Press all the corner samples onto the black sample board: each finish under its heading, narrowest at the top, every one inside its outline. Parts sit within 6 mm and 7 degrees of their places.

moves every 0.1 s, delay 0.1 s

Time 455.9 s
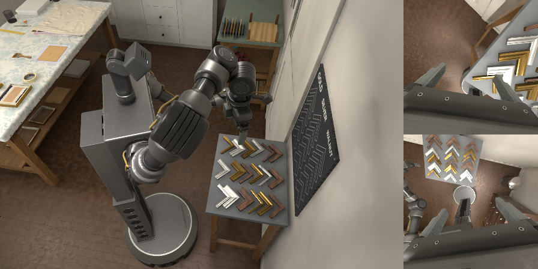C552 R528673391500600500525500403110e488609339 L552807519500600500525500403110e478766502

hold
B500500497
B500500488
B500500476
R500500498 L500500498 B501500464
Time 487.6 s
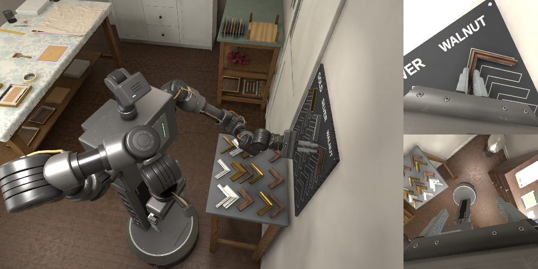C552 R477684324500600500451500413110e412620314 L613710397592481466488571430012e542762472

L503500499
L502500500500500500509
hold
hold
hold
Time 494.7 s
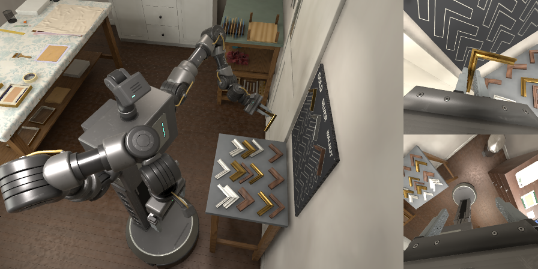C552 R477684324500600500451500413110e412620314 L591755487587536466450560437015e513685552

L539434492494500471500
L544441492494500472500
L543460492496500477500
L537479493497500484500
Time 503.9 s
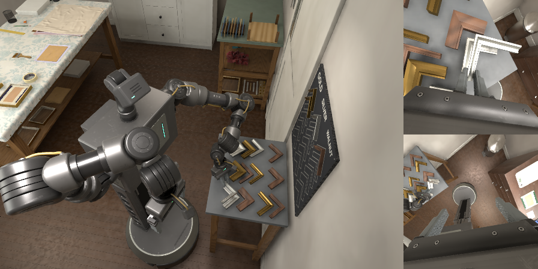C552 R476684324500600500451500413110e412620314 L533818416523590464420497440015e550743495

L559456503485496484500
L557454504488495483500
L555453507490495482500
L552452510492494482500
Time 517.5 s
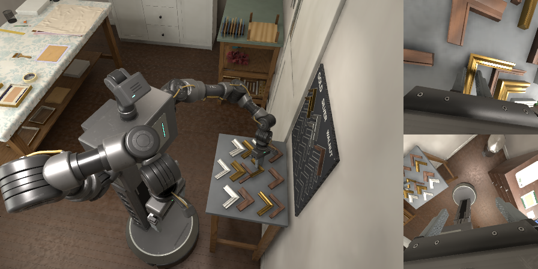C552 R477684324500600500451500413110e412620314 L581832451498595468418480446020e544741513

hold
L500496500
L500482500
L500466501e503480511
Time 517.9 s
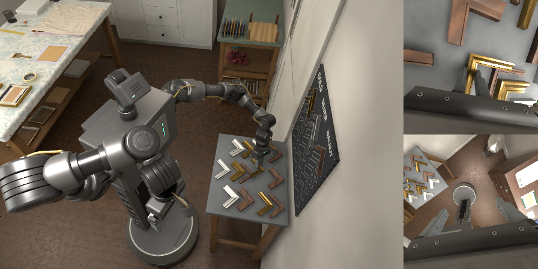C552 R477684324500600500451500413110e412620314 L581831451498595468418480446019e544741513

L503457505500500499500
L506455509500500498500
L512452512498499490500
L517450515497499481500
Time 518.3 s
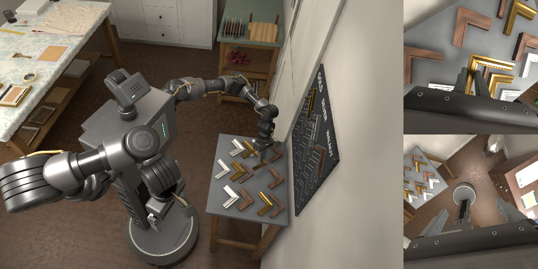C552 R477684324500600500451500413110e412620314 L583814454502595467418483445019e544732519

L518453516497498476500
L517458514497498474500
L516461512496498473500
L517462511496498472500
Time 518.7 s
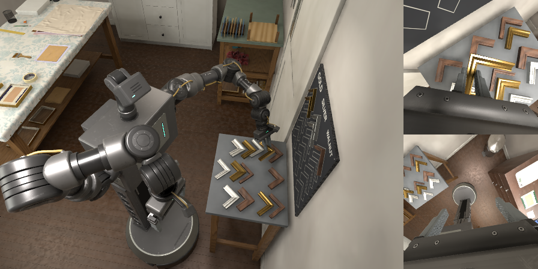C552 R476684324500600500451500413110e412620314 L591795460534587464418509444019e536722534

L516464511496498473500
L515465511496498473500
L515465511496498473500
L515464511496498472500
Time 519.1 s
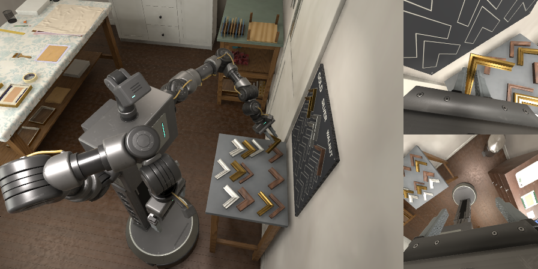C552 R477684324500600500451500413110e412620314 L597780464565566462428536440019e526714545

L515463511496498472500
L515463511497498472500
L516463512497498472500
L516462513496498472500
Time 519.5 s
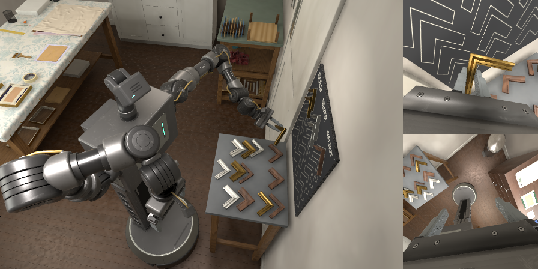C552 R476684324500600500451500413110e412620314 L603765469586534461448557436019e521711549

L516461513496498472500
L517458513496497472500
L522454515497497474500
L526451515497498477500
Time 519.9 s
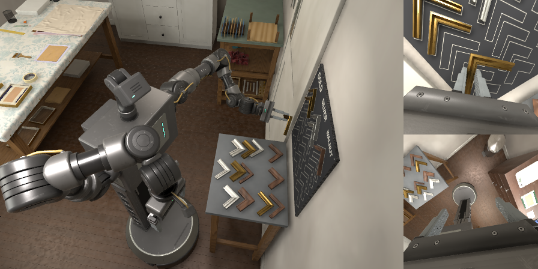C552 R477684324500600500451500413110e412620314 L610748475593498464475569432019e522716548

L528460511498499485500
L525476505
L516488502
hold
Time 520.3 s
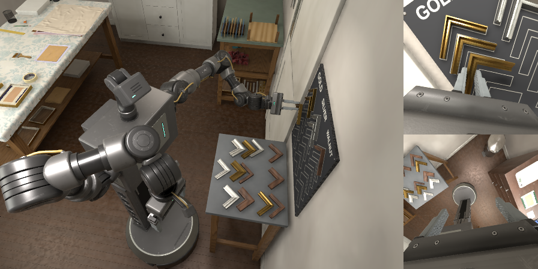C552 R477684324500600500451500413110e412620314 L621734479592481465488571430019e523718546

hold
hold
hold
L502501499500500501509
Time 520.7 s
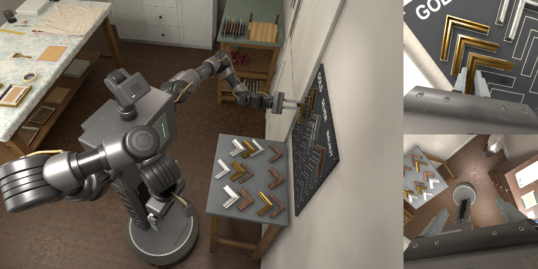C552 R476684324500600500451500413110e412620314 L621734479592481465488571430019e524718546

L505501498
L510500497
L514500497
L514499497e507502494
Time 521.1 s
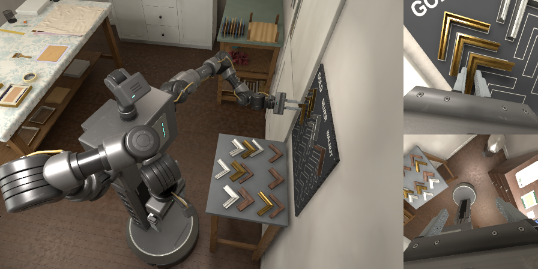C552 R476684324500600500451500413110e412620314 L624734478592482465487570430020e524719546

L511500498501500500500
L506499499
L503500500
L502500500500500500509
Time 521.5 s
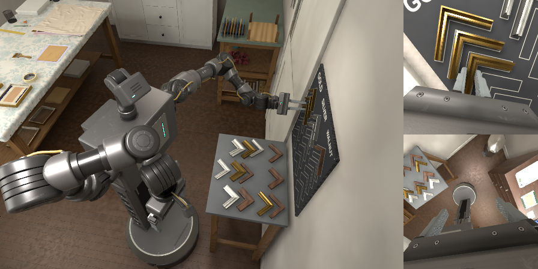C552 R476684324500600500451500413110e412620314 L628734477592482465487571431020e526719544

hold
hold
hold
hold
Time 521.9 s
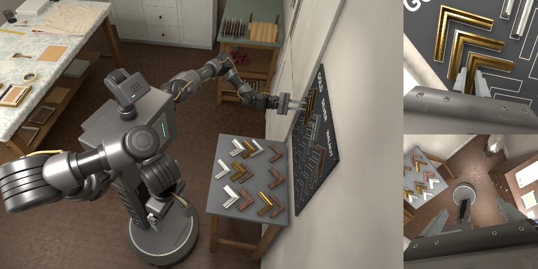C552 R476684324500600500451500413110e412620314 L628734477592482465487571430020e527720544

L501500500500500500510
L501500500500500500508
hold
hold
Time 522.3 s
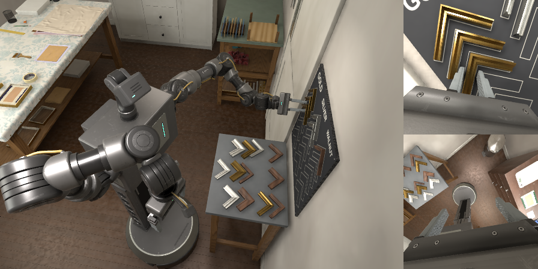C552 R477684324500600500451500413110e412620314 L628734477592482465487571430030e527720543

hold
hold
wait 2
L486500502
L473502505500500502500
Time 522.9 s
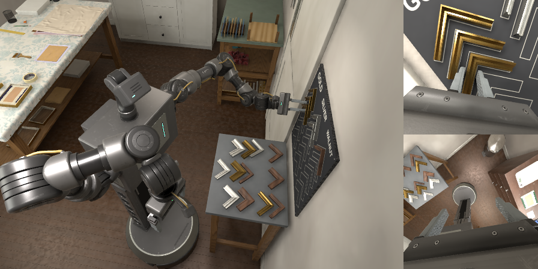C552 R477684324500600500451500413110e412620314 L628734477592482465487571430028e527720544

L472510505502500510500
L479521504504501518503
L484538503505501524500
L485552503506501527504
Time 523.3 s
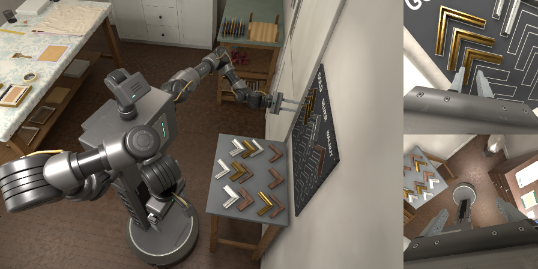C552 R476684324500600500451500413110e412620314 L618738479593495464478570432028e521712549

L485563504506501529500
L484568505506500530500
L481571506506500530500
L478571506506501530500
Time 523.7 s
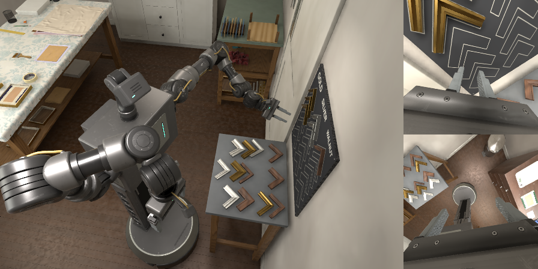C552 R477684324500600500451500413110e412620314 L612763480587534464451561438032e519707551

L475572506507501530500
L473570506507501530500
L471571507507501530500
L470569507506501530500
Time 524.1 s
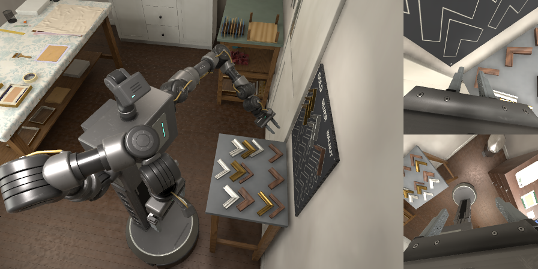C552 R476684324500600500451500413110e412620314 L602792483565569468429541443032e522712548

L469564507506501530500
L470558507506501529500e521528475
L477545505506500524500e521523474
L486530502505500518500
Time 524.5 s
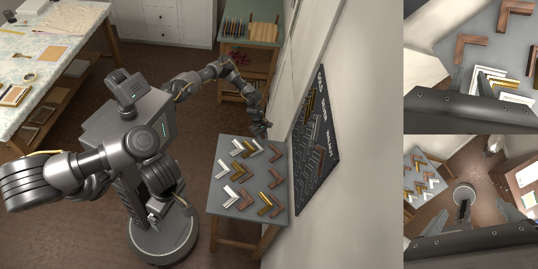C552 R477684324500600500451500413110e412620314 L590819486530592474417512446032e529723540

L493515501503500511500
hold
hold
L499500501
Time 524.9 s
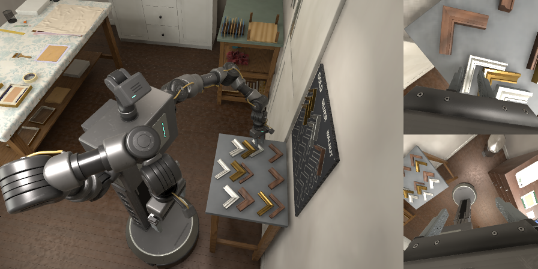C552 R477684324500600500451500413110e412620314 L587827486514597478416500446032e534728534

hold
L500505500
L500512500
L500516500
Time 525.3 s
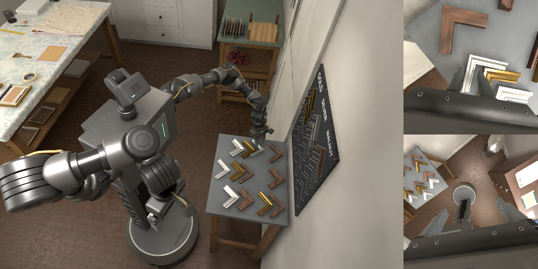C552 R476684324500600500451500413110e412620314 L586827487514597478416500446032e534729534

L500513500
L500508500500500500468
hold
hold
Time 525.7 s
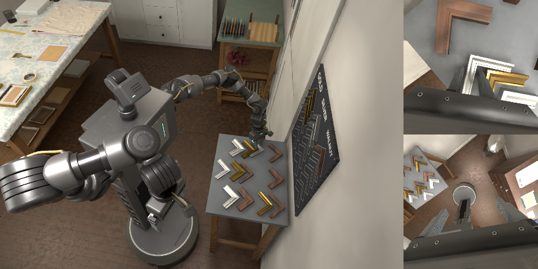C552 R477684324500600500451500413110e412620314 L586833487514597478416500446027e535732532

hold
L500492500
L500478500
L502463498499500496500
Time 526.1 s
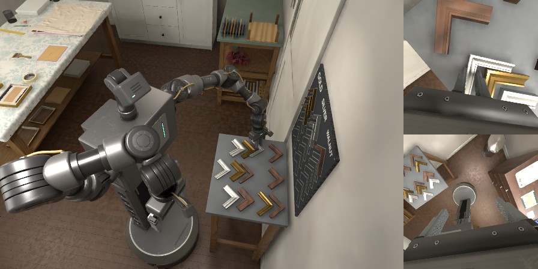C552 R477684324500600500451500413110e412620314 L586832487514597478416500446019e534731532

L503455494498500489500
L507451488496500482500
L511450480495500478500
L515451473494500475500
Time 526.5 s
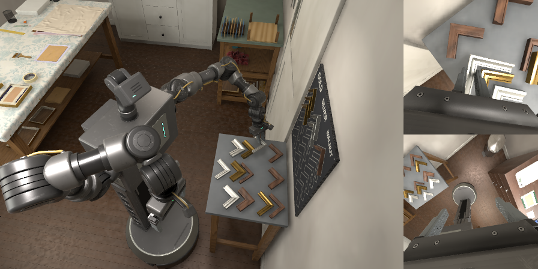C552 R477684324500600500451500413110e412620314 L588815484527593476416511446019e530722540

L517453468494500474500
L517454466494499474500
L516452464494499473500
L515449464495500473500
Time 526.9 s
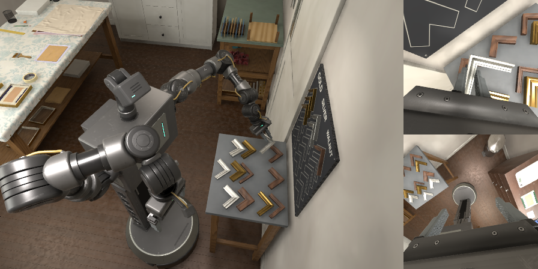C552 R477684324500600500451500413110e412620314 L595795472558575470425535444019e526717545

L513447464495500473500
L512444464494500473500
L512442465494500474500
L512440466494499474500e511529482
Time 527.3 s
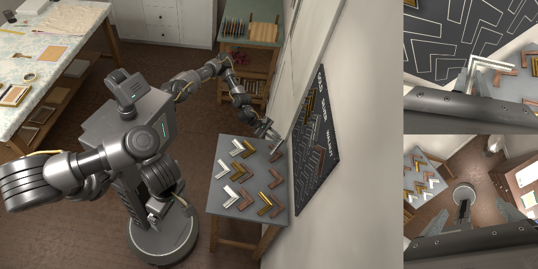C552 R476684324500600500451500413110e412620314 L600773457582546465443556440019e527721543

L511440468495499474500e513535476
L511439470495499473500e514540470
L512440473495499472500
L512450478495499474500
